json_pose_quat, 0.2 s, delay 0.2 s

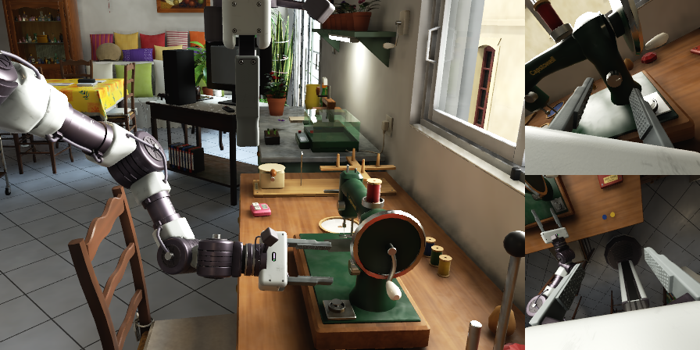R 480 39 483, 0 0 -100, 0 -100 0, 104. L 642 322 139, 100 0 -8, -5 -73 -68, 61. Camera 477 -493 594, 4 95 -31, 100 -4 0
{"right": {"position": [0.480, 0.039, 0.483], "rotation": [0.001, 1.000, 0.000, -0.001], "gripper": 0.104}, "left": {"position": [0.642, 0.322, 0.139], "rotation": [0.249, -0.683, 0.267, -0.633], "gripper": 0.061}}

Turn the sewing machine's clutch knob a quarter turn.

{"right": {"position": [0.480, 0.038, 0.483], "rotation": [0.000, 1.000, 0.000, 0.000]}, "left": {"position": [0.603, 0.321, 0.158], "rotation": [0.194, -0.742, 0.244, -0.593], "gripper": 0.070}}
